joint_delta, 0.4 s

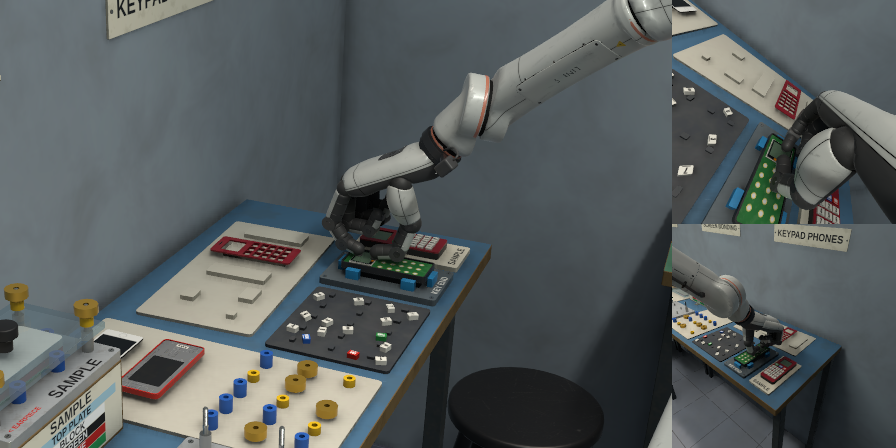R joints 16 13 116 42 23 -69, 650 -92 26, 6 1 -100, 99 10 6, 0, tips 24 51 152, 26 81 154, 9 62 102, -14 57 91, -30 56 82. Torso joints 425. Base. Camera 42 1292 705, 40 -83 -38, -89 -45 5

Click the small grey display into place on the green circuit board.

R499494496477507520506t500496502i499506502m500500503r500500502l500500502 B500500500
